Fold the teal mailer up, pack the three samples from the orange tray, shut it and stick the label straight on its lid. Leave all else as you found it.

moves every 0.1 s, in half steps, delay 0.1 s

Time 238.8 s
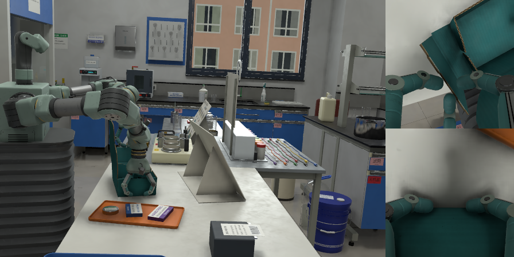C510 R452636617501600495403502523051t500466635i529517635m471517634e438540561 L431604684503599487532486406023t500520633i517490632m483490633e393543751

L511486532478454517500t500505500i504497500m496498500
L512494537475446520500t500505500i504498500m496498500
L516502538475440523500t500505500i505498500m495497500
L516510538474436525500t500504500i504498500m496497500
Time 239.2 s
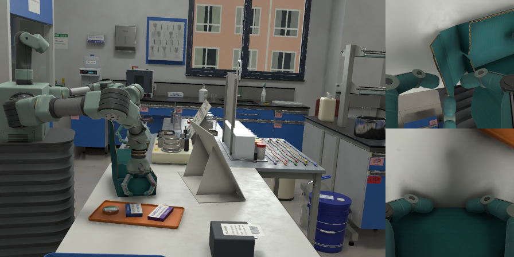C510 R452636617501600495403502523051t500466635i529517635m471517634e438540561 L433602690498596472561479424035t500526633i522487633m478487633e387548758

L518520536474430527500t500504500i504497500m495497500
L519528538472426529500t500504500i504498500m496498500
L519534541471422533500t500504501i504497501m496498501
L521538542471420533500t500504503i504498503m496498503
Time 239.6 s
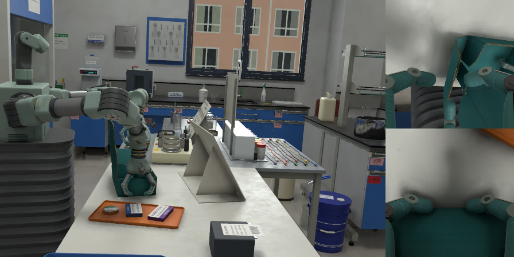C510 R452636617501600495403502523051t500466635i529517635m471517634e438540561 L437606696498589455590482461046t500531633i527485633m473484633e381557764

L521542539470420535500t500504504i505497505m495497505
Rm485509508 L521546536471420533500t500503504
L519556529474428530500t500503503i503499503m497499503
L514568514481448520500
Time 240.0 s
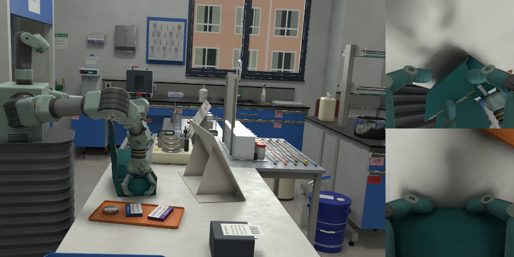C510 R452636617501600495403502523051t500466635i529517635m471517634e438540561 L440612702505581442600497503056t500535637i532482637m469482637e375565767

L510568501489470512500i500500501
Ri501500500 L504546493
hold
hold
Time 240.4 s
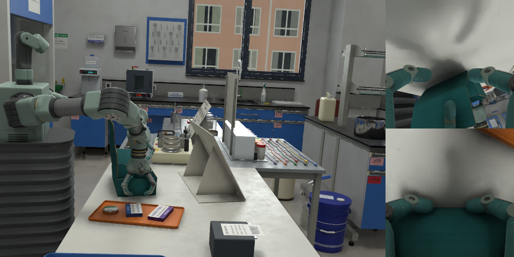C510 R452636617501600495403502523052t500466635i530517635m471517634e438540561 L442623703510578438597505522058t500537638i532482638m468482638e372574768

hold
hold
L505498486
L512498473499502499500t500501501i501499501m499499501
L519494454489502497500
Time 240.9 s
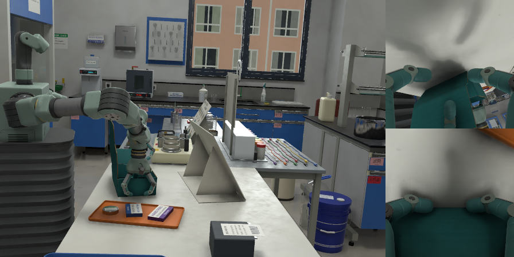C510 R452636617501600495403502523052t500466635i530517635m471517634e438540561 L442623702510578438597505522057t500537638i532482638m468482638e372574768

L521492443480502495500t500501501i501499502m499499502
L523492436474502495500t500500501
Rt500500499 L524494434477502495500t500501501m500500501
L526500433484502499500
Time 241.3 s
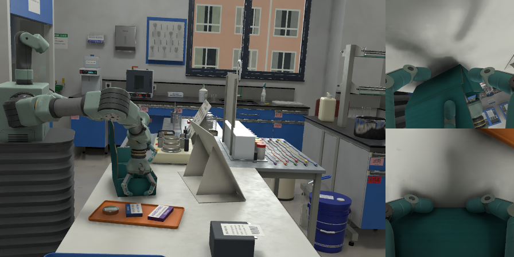C510 R452636617501600495403502523052t500466635i530517635m471517634e438540561 L446622692511570429598505520060t500538640i533481640m467481640e377579763

L526502433496502502500t500501502i501499502m499499503
Ri499500500 L526492439511504508500m498499503
Rm484510508 L522476446526504511500t500503504i503498504m496498506
Rt500501500 L517470453534506513500t500504504m496498505
